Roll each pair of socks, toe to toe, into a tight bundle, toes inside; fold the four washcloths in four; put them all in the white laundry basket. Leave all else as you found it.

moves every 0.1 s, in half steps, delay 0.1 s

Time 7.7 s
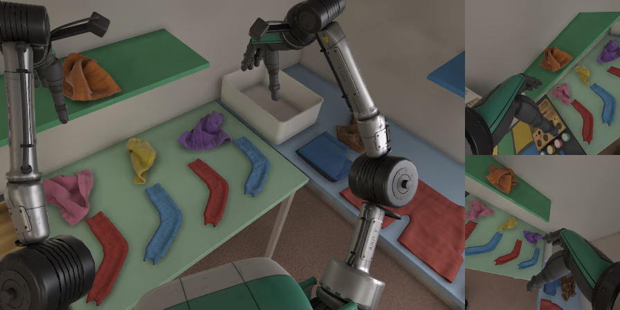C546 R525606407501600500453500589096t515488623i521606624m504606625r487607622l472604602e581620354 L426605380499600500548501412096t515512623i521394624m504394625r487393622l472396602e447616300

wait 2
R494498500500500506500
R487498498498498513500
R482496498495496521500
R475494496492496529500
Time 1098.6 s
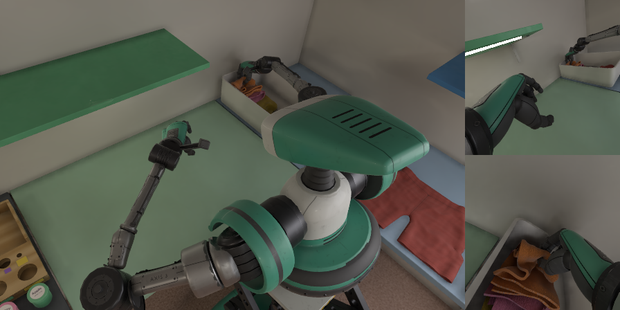C546 R534728584489598516446481582004t513541623i522560626m504561626r487555622l472556609e583675480 L483692445529584545520541411038t515490624i515417625m506457575r490460566l479461560e451688324

hold
hold
R500500500
hold
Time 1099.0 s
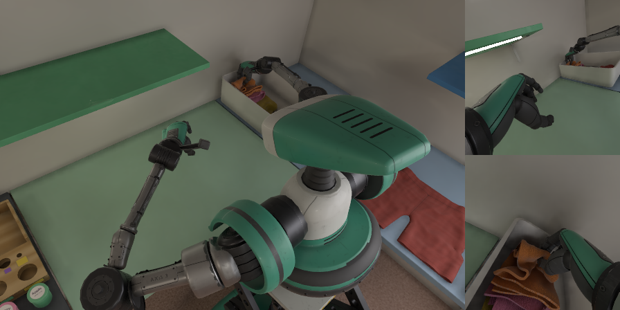C546 R534729584489598516446481582004t513541623i522560626m504561626r487555622l472556609e583675479 L483692445529584545520541411038t515490624i515417625m506457575r490460566l479461560e451688323

hold
hold
R503482500499500499500e508488509
R504466496497498497500e528474512
R507460493497498497500e538468514
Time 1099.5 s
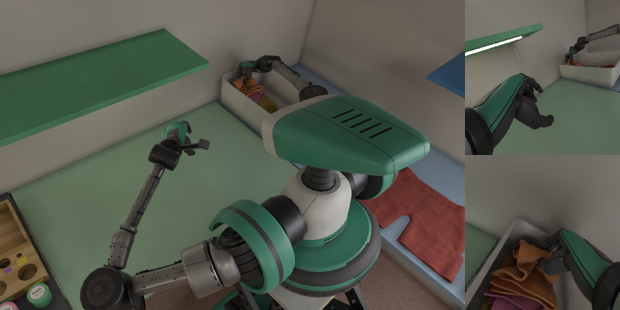C546 R534726584490598515445482582005t513541623i522560626m504561626r487555622l472556609e584674480 L483692445529584545520541411038t515490624i515417625m506457575r490460566l479461560e451688324

R506460492496496498500e529470508
R507464490494496497500
R507466490
R507464490496498496500
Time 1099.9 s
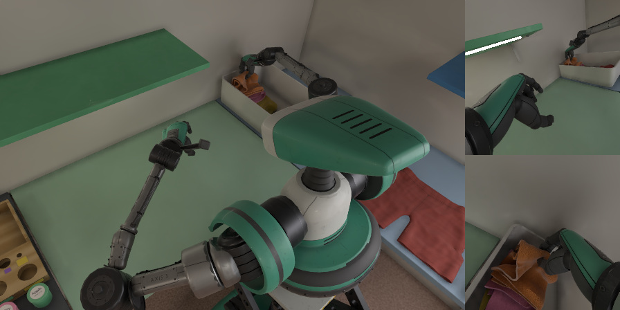C546 R536719582492599512443486581005t513541623i522560626m504561626r487555622l472556609e590668482 L483692445529584545520541411038t515490624i515417625m506457575r490460566l479461560e451689324

R510466488493496496500
R510468488492496494500
R512470486492498494500
R509472486492498494500
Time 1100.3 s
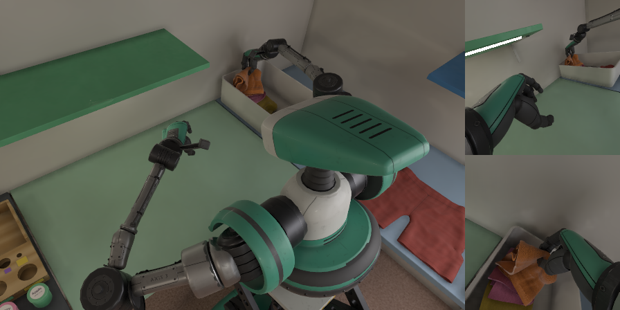C546 R538712579495600507441492580005t513540623i522560626m504561626r487555622l472556609e593663482 L483692444529584545520541411038t515490624i515417625m506457575r490460566l479461560e451689324

R512472486492496494500
R512470486493496496500
R512470486493498496500
R513472485492498494500
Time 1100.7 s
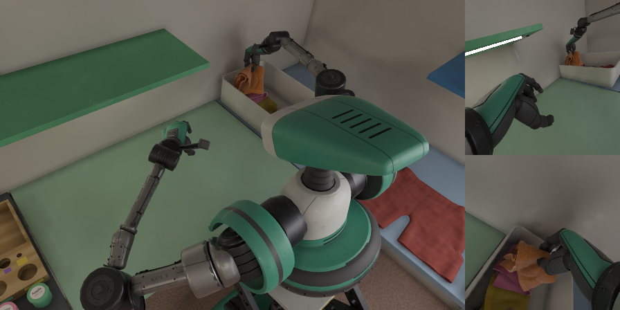C546 R541706576499600502439498579005t513540623i522560626m504561626r487555622l472556609e594660482 L483692445529584545520541411038t515490624i515417625m506457575r490460566l479461560e451689324

R513476482492496494500
R515480478490496493500
R518484475488498490500
R521488475486498488500
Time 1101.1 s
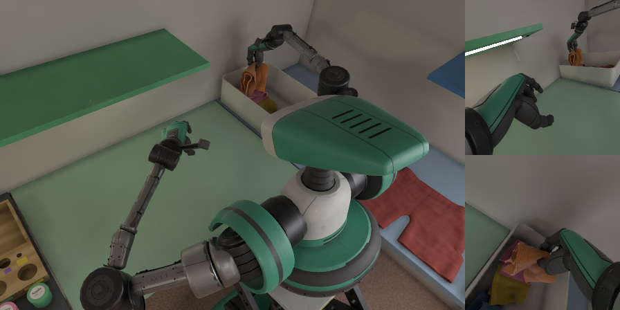C546 R544701572504600495438507578005t514540623i522559625m504561626r487555622l472556609e595657482 L483692445529584545520541411038t515490624i515417625m506457575r490460566l479461560e451689324

R522490474488498490500
R522490471488498490500
R522490471488498490500
R522494471486498488500
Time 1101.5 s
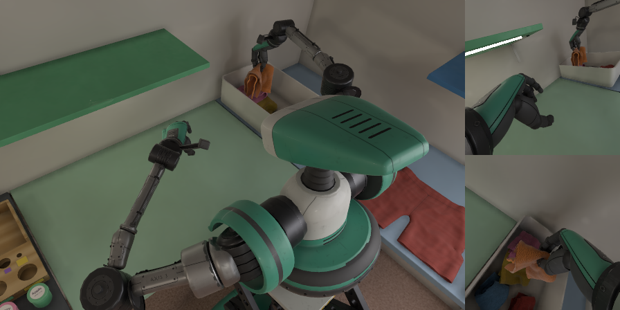C546 R549699566512598486438518576005t514540623i522559625m504560625r487555622l472556609e598654482 L483692445529584545520541411038t515490624i515417625m506457575r490460566l479461560e451689324

R524496473485498490500
R521500472485498490500
R519504474486498488500
R521508475485500487500
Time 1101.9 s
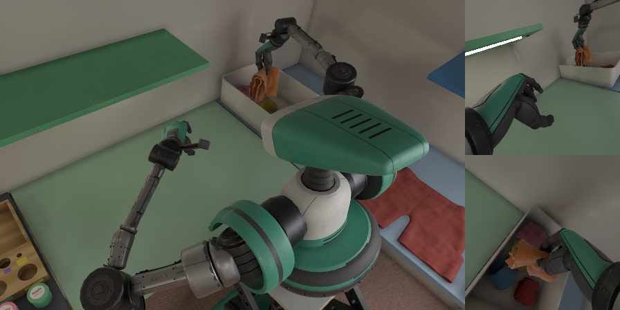C546 R554699560520595476439531573005t514539623i522559625m504560625r487555622l472556609e599653482 L483692445529584545520541411038t515490624i515417625m506457575r490460566l479461560e451689324

R522510474485500487500e496496498
R519512474485500487500e493496498
R519510477486500488500
R512506483
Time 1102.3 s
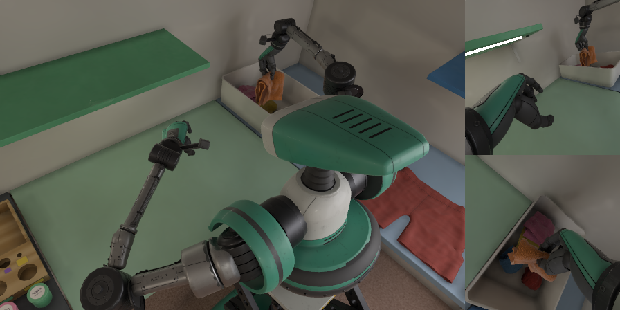C546 R558701555529590467442544569005t514539623i522559625m504560625r487555622l472556609e599652482 L483692445529584545520541411038t515490624i515417625m506457575r490460566l479461560e451689324

R506504495496500498500m500494498 L500500500
hold
R499498499
hold
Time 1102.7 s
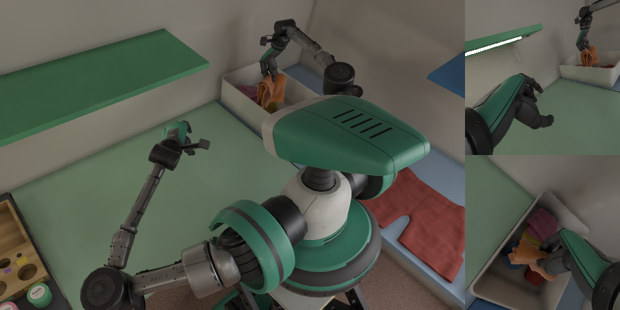C546 R560702553530588464443547567005t514539623i522559625m504560625r487555622l472556609e598653482 L483692445529584545520541411038t515490624i515417625m506457575r490460566l479461560e451688324

hold
hold
R500500500
hold
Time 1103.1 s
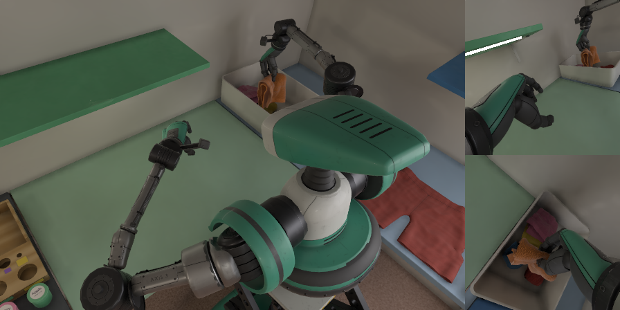C546 R560701553530588464443547567005t514539623i522559625m504560625r487555622l472556609e599652482 L483692445529584545520541411038t515490624i515417625m506457575r490460566l479461560e451688324

hold
hold
hold
hold
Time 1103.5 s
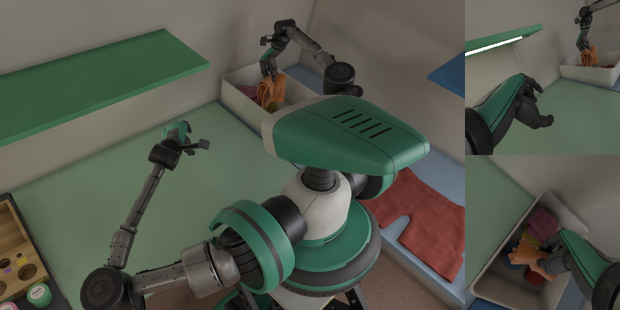C546 R560702553530588464443547567005t514539623i522559625m504560625r487555622l472556609e599652482 L483692445529584545520541411038t515490624i515417625m506457575r490460566l479461560e451688324

hold
hold
hold
hold
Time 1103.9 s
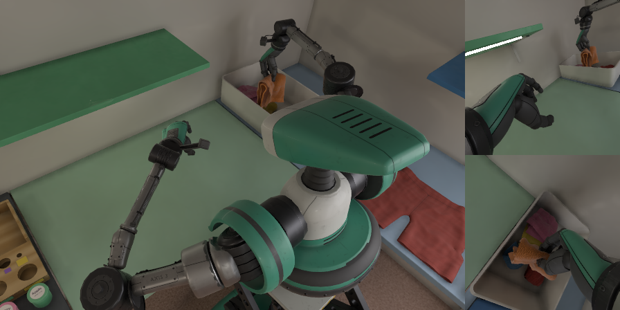C546 R560702553530588464443547567005t514539623i522559625m504560625r487555622l472556609e599652482 L483692445529584545520541411038t515490624i515417625m506457575r490460566l479461560e451688324

hold
hold
hold
hold
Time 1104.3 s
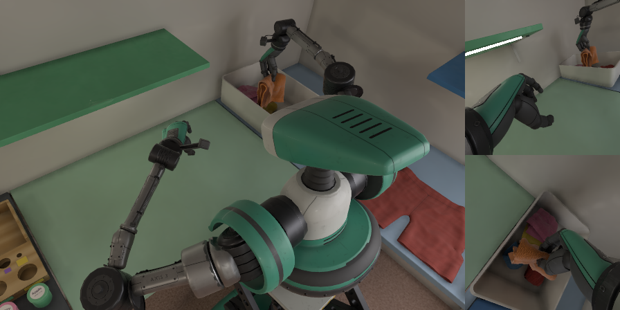C546 R560702553530588464443547567005t514539623i522559625m504560625r487555622l472556609e599652482 L483692445529584545520541411038t515490624i515417625m506457575r490460566l479461560e451688324

hold
hold
R499508501
R497516503
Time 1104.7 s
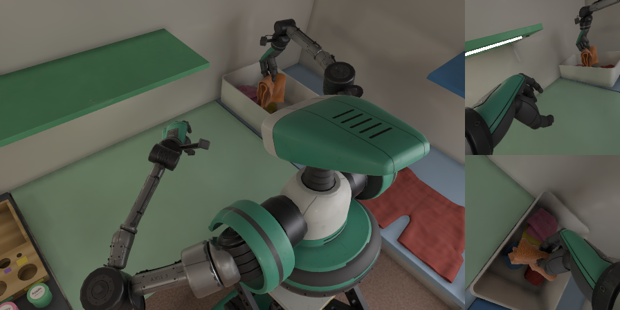C546 R560702553530588464443547567005t514539623i522559625m504560625r487555622l472556609e599652482 L483692445529584545520541411038t515490624i515417625m506457575r490460566l479461560e451688324

R497520503
R496518504
R496518504
R494518505
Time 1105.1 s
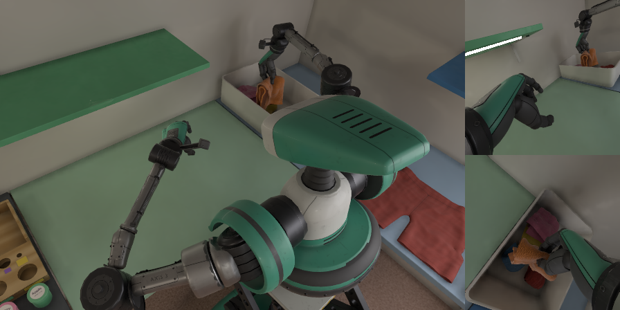C546 R559706554530588464443547567005t514539623i522559625m504560625r487555622l472556609e597655482 L483692445529584545520541411038t515490624i515417625m506457575r490460566l479461560e451688324

R493514507504500502500
R491512511506500503500
R491510514507500504500
R488510514505500506500
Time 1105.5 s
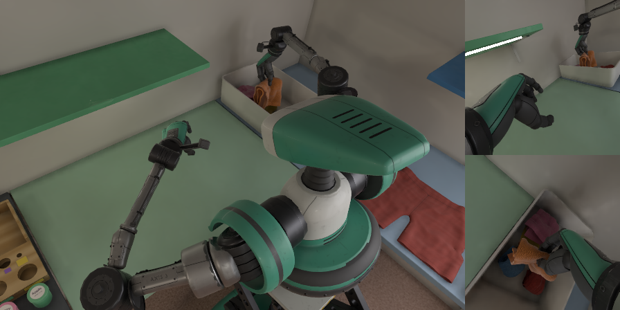C546 R557709556529590466442544568005t514539623i522559625m504560625r487555622l472556609e595657482 L483692445529584545520541411038t515490624i515417625m506457575r490460566l479461560e451688324

R488510514505500506500
R488510514507500504500
R488510514508500506500
R488510514508500506500
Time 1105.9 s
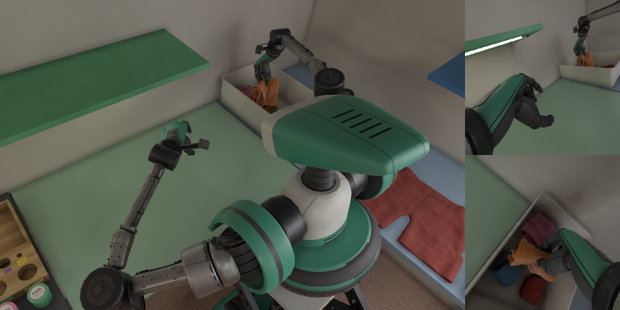C546 R554712559525592471440539570005t514539623i522559625m504560625r487555622l472556609e593659482 L483692445529584545520541411038t515490624i515417625m506457575r490460566l479461560e451688324

R490512515508502506500
R488512514510502507500
R488512514510500507500
R491512514507500507500
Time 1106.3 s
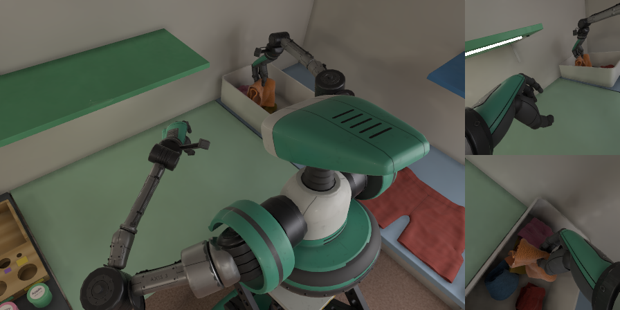C546 R552715563521595477439531573005t514540623i522559625m504560625r487555622l472556609e594660482 L483692445529584545520541411038t515490624i515417625m506457575r490460566l479461560e451688324

R490514512507500507500
R488514511508500506500
R491512511507500504500
R491512511505500506500
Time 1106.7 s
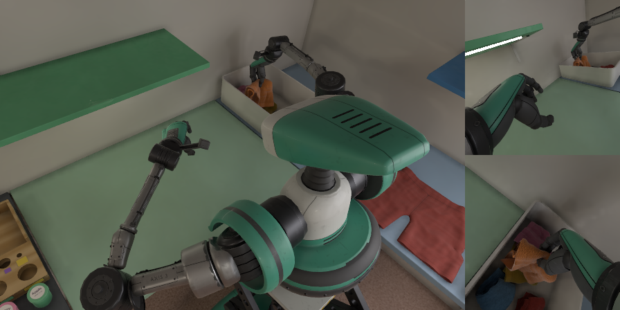C546 R549718565516597482438525574005t514540623i522559625m504560626r487555622l472556609e594662482 L483692445529584545520541411038t515490624i515417625m506457575r490460566l479461560e451688324

R491512511505500506500
R493512510507500504500
R494508505
hold
